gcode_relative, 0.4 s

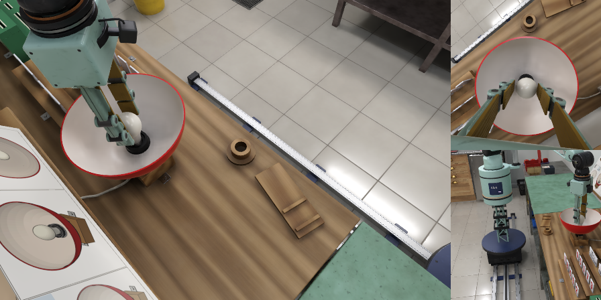R 976 540 177, 0 1 -100, -72 70 1, 63. Camera 558 629 670, 39 -31 -86, -70 -71 -7

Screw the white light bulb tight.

G91 G1 X0.0 Y0.1 Z-0.5 A0.0 B0.0 C35.4 S62.6
